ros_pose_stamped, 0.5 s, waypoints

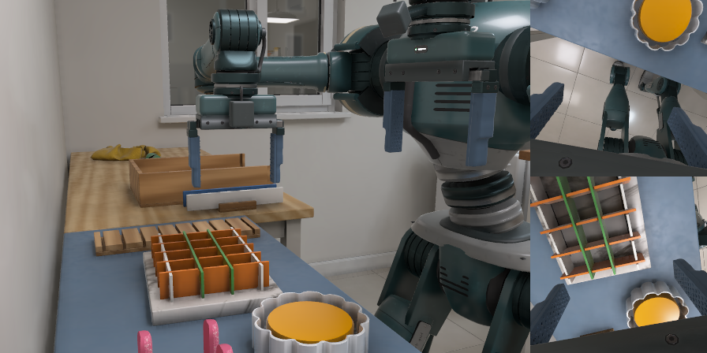R 418 -80 188, 0 0 -100, -98 20 0, 110. L 299 182 253, 0 0 -100, 0 -100 0, 110. Base. Camera 721 576 324, -46 -87 -19, -88 47 0
right_pose: {position: {x: 0.4179, y: -0.0800, z: 0.1879}, orientation: {x: -0.631, y: 0.776, z: -0.002, w: 0.001}}
right_gripper: {position: 0.1098}
left_pose: {position: {x: 0.2987, y: 0.1824, z: 0.2534}, orientation: {x: 1.000, y: 0.000, z: 0.000, w: 0.000}}
left_gripper: {position: 0.1100}
base: {forward: 0.0000, left: 0.0000, turn_left: 0.000}

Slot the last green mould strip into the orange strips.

finished: true
